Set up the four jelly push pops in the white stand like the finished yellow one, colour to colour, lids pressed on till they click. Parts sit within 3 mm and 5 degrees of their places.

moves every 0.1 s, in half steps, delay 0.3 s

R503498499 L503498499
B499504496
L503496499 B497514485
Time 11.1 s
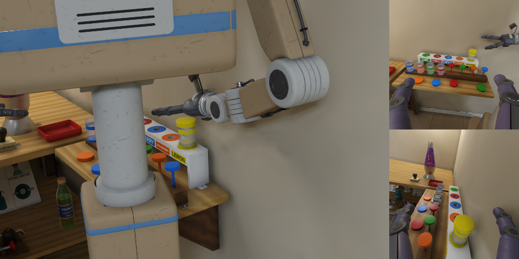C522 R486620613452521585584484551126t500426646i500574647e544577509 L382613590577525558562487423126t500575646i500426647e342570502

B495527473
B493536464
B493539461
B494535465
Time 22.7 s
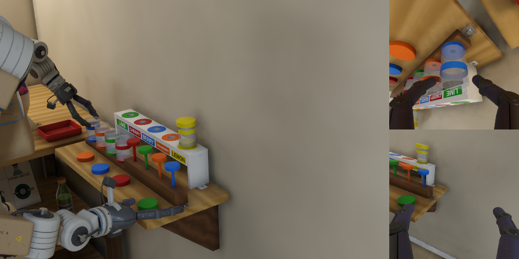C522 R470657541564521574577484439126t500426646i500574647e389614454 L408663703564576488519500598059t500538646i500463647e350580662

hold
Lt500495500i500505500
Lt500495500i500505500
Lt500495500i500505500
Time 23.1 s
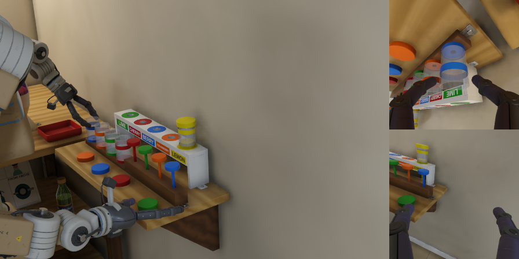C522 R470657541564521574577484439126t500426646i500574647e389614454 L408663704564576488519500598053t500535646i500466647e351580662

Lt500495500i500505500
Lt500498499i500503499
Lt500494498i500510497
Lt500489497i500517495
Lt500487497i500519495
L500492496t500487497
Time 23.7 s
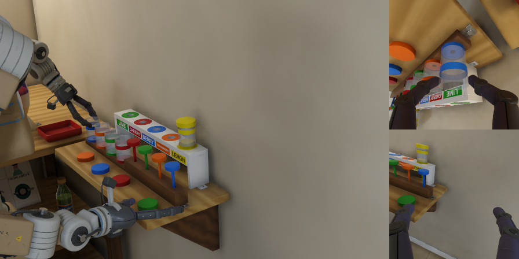C522 R470657541564521574577484439126t500426646i500574647e389614454 L408663704564576488519500598044t500531646i500470647e351580662

L500472496
L500450496
L503422493
L509404489
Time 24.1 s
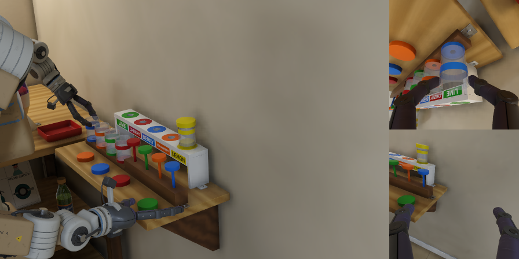C522 R470657541564521574577484439126t500426646i500574647e389614454 L408661703564576488519500598042t500530646i500471646e349578663

L521394481
L534398471
L551410460
L563428452
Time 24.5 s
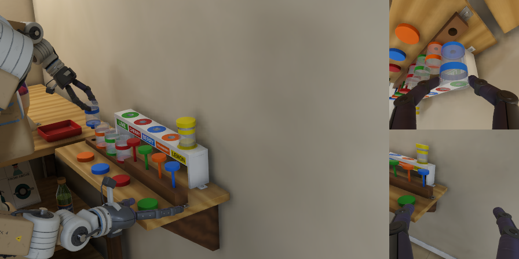C522 R470657541564521574577484439126t500426646i500574647e389614454 L411644702564576488519499598042t500530646i500471646e337570666

L575448444
L584464437
L589480435
L593490432
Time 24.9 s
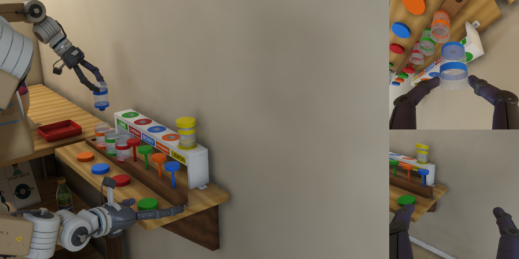C522 R470657541564521574577484439126t500426646i500574647e390614454 L423629693564576488519500598042t500530646i500471646e337565667

L593496432
L593502432
L591508431
L587514436
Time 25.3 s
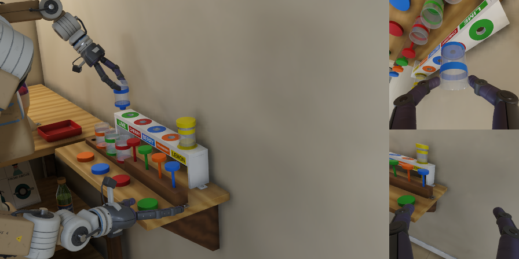C522 R470657541564521574577484438126t500426646i500574647e389614454 L442627680564576488519500598042t500530646i500471646e349568666

L569520448
L552528459
L528528475
L511522489
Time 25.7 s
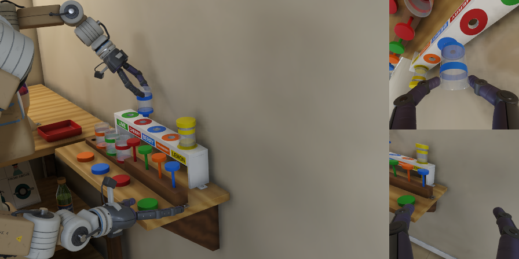C522 R470657540564521574577484438126t500426646i500574647e389614454 L460630668564576487519500598042t500530646i500471646e364571662

L501510498
hold
L499496497
hold
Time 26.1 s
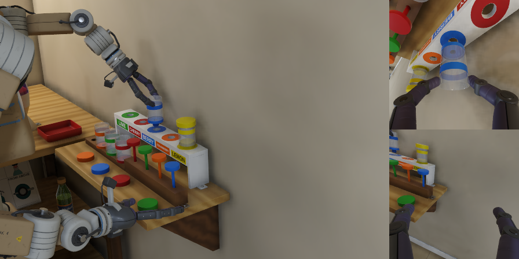C522 R470657540564521574577484439126t500426646i500574647e389614454 L464635665564576488519500598042t500530646i500471646e368573659

hold
L499500497
L499502497
L499506497
L499508497
L499508497
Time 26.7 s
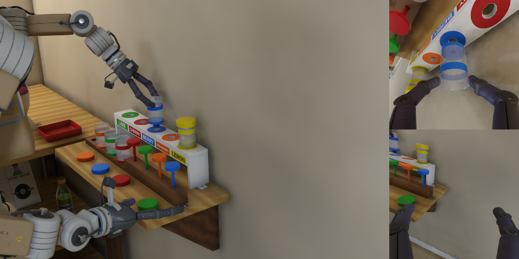C522 R470657540564521574577484439126t500426646i500574647e389614454 L464636665564576488519500598042t500530646i500471646e368574659

L499508497
L499508497
L499510497
L499508497
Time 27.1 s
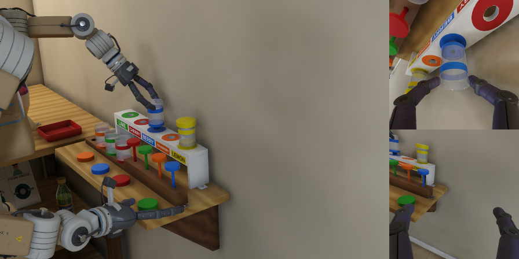C522 R470657540564521574577484439126t500426646i500574647e389614454 L465638665564576488519500598042t500530646i500471646e368575659

L499508497
L499508497
hold
L499500497
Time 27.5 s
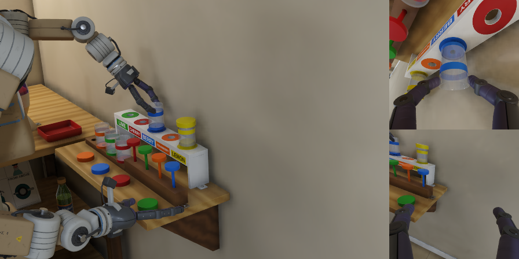C522 R470657540564521574577484439126t500426646i500574647e389614454 L465640665564576488519500598042t500530646i500471646e368576658

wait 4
Lt500492498i500511498
Lt500499500i500502500
Lt500502500i500498500
Lt500504500i500497500
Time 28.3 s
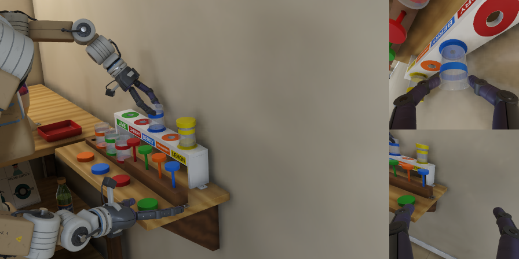C522 R470657540564521574577484439126t500426646i500574647e389614454 L465641665564576488519500598042t500530646i500471646e369576658

Lt500504500i500496500
hold
Lt500502500
hold
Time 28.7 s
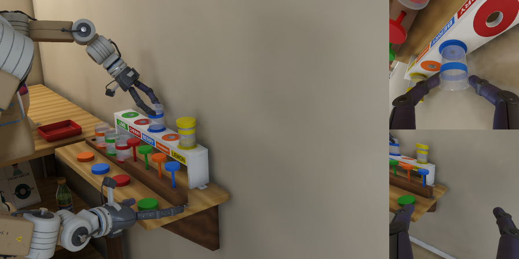C522 R470657540564521574577484439126t500426646i500574647e389614454 L465642665564576488519500598050t500534646i500467646e369576658

L499488497
L499470497
L498448495
L496430488
L495424476
L494436456
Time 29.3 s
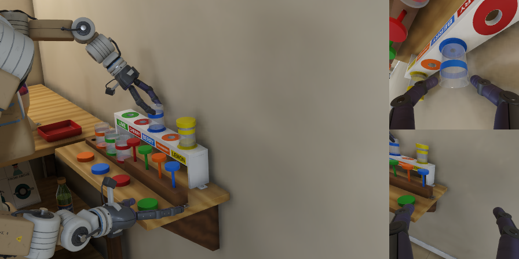C522 R470657540564521574577484439126t500426646i500574647e389614454 L465638665564576488519500598053t500535646i500466646e368574659

L492458436i500499500
L489484416
L488508402
L490526399e502528490
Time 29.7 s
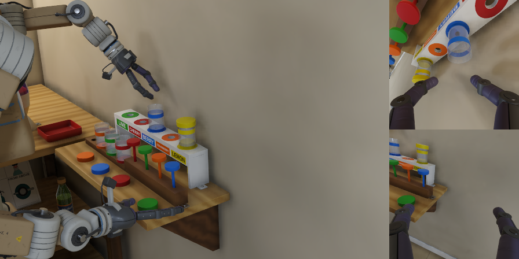C522 R470657540564521574577484439126t500426646i500574647e389614454 L464625659564576488519500598053t500535646i500466646e365571661

L496534399e511530485
L505540398e523534477
L514540402498500499500
L521542407
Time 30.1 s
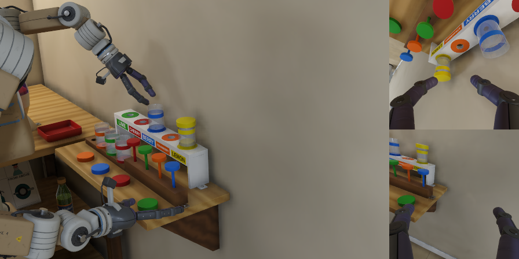C522 R470657540564521574577484439126t500426646i500574647e389614454 L462627640564576488519499598053t500535646i500465646e365576660

L525542409
L530542411501500498500
L533540419
L534536428
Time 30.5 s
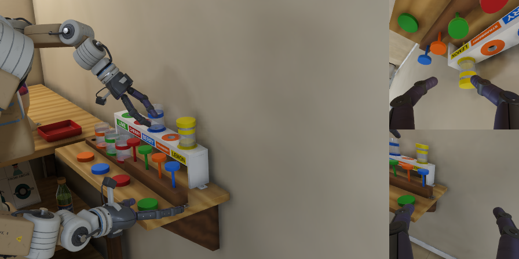C522 R470657540564521574577484438126t500426646i500574647e389614454 L466637620564576488519500598053t500535646i500465646e373584652

L528528442
L519520458
L511512474
L505504489
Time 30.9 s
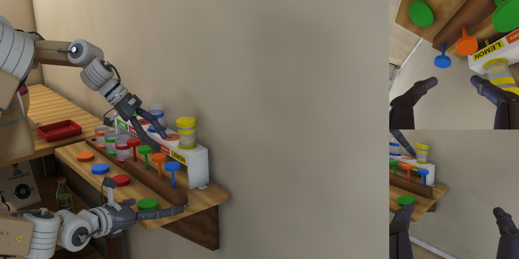C522 R470657540564521574577484438126t500426646i500574647e389614454 L473645604564576488519500598054t500535646i500465646e381590642

hold
hold
hold
hold
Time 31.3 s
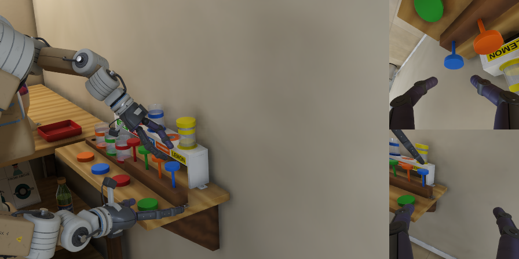C522 R470657540564521574577484438126t500426646i500574647e389614454 L476648599564576488519500598054t500535646i500465646e383591639

hold
L495498502
hold
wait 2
L505514498
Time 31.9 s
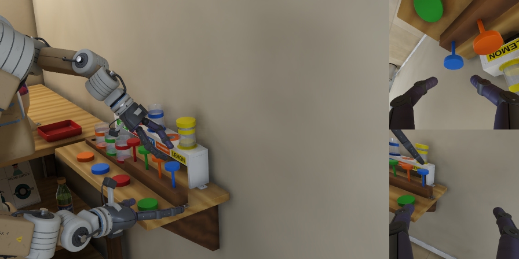C522 R470657540563521574577484439126t500426646i500574647e389614454 L475648600564576488519500598054t500535646i500465646e383591639

L512530496
L512538496
L508534497
L503526499
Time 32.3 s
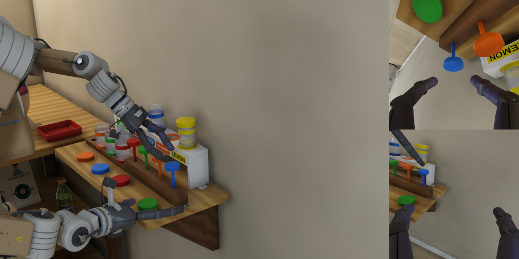C522 R470657540563521574577484439126t500426646i500574647e389614454 L476651599564576488519500598054t500535646i500465646e384592638

L500516500
hold
hold
hold
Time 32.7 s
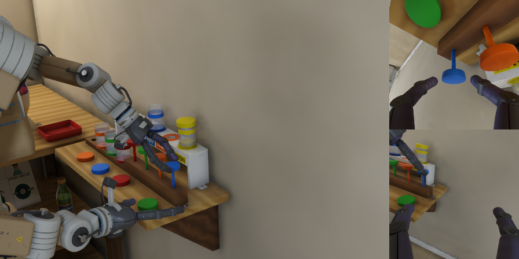C522 R470657540564521574577484438126t500426646i500574647e389614454 L478658599564576488519500598054t500535646i500465646e384594635

Lt500495500i500505500
hold
Lt500495500
Lt500495500i500505500
Lt500495500i500505500
Lt500495500
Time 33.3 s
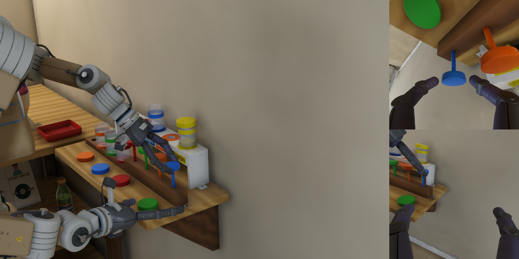C522 R470657540563521574577484439126t500426646i500574647e389614454 L478658599564576488519500598046t500531646i500469646e384594635

Lt500495500i500505500
Lt500498500i500503500
Lt500495498i500509497
Lt500491497i500515496
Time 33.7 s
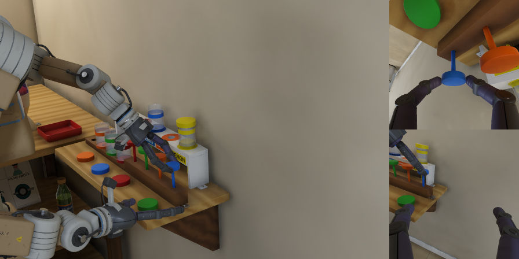C522 R470657540563521574577484439126t500426646i500574647e389614454 L478658599564576488519500598037t500526646i500472647e384594635

L496486498t500489496i500517495
L496466498t500489497
L497442501
L499422502t500489497
L497408512
